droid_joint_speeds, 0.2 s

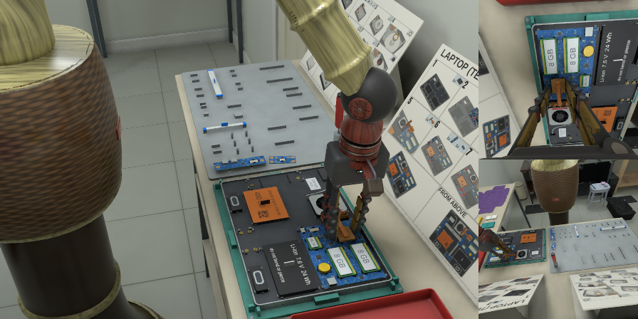R joints 29 48 35 60 8 42 -129, 619 -291 892, -4 12 -99, -100 -8 3, 36. Torso joints 411. Camera 384 -1005 1539, 6 82 -56, 99 -10 -5

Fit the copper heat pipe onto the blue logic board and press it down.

[0.00, 0.00, 0.00, 0.00, 0.00, 0.00, 0.00, 0.72, 0.000]
